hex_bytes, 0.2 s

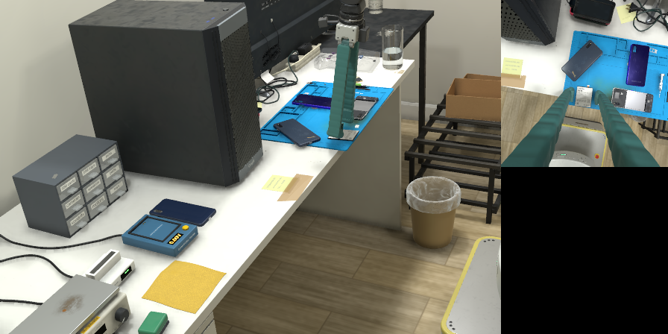R 169 877 1800, -12 99 6, 42 0 91, 74. Camera 922, -5 48 87, 99 11 0

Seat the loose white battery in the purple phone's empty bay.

80080084E8008008009C3
